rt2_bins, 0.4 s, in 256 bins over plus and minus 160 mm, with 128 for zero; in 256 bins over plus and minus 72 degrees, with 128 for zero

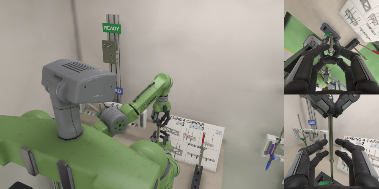R 596 -90 321, 86 51 0, 51 -86 0, 19, tips 19 -17 147, 18 17 147, -18 17 147, -18 -17 147. L 588 -98 410, 0 0 -100, 63 -77 0, 5, tips 19 9 147, 18 -12 147, -18 -6 146, -18 5 145. Base. Camera -293 -333 1056, 83 33 -46, 38 -93 2

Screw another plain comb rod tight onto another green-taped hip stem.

0 129 128 128 128 128 128 217 128 128 128 128 128 128 128 128 128 128 128 128 126 131 128 128 128 98 255 128 128 128 128 128 128 128 128 128 128 128 128 128 128 128
